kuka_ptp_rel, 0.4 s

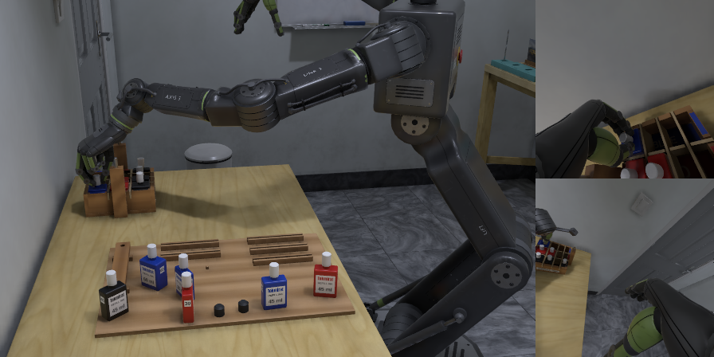R joints 116 10 -80 100 -99 100 -92, 424 52 386, 0 0 -100, 100 0 0, 96, tips 15 -12 123, 21 106 124, 4 106 125, -13 107 122, -28 104 102. L joints 66 35 -57 48 31 -67 60, 677 440 85, 4 2 -100, -70 -71 -4, 7, tips 15 -35 124, 24 -56 125, 6 -58 125, -10 -43 56, -22 -42 51. Torso joints 427. Base. Camera -165 1526 611, 33 -87 -37, -93 -36 0

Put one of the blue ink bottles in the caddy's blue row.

R: PTP_REL {A1 -0.03, A2 -0.07, A3 -0.04, A4 -0.15, A5 -0.04, A6 -0.04, A7 -0.09}
L: PTP_REL {A1 0.07, A2 -0.22, A3 -0.01, A4 -0.68, A5 0.05, A6 0.39, A7 -0.25}
L: GRIP(11.0)
L: SET_thumb({thumb_x 0.5, thumb_y 14.0, thumb_z 4.1})
L: SET_index({index_x 1.0, index_y -6.3, index_z 0.9})
L: SET_middle({middle_x -0.1, middle_y -10.4, middle_z 3.1})
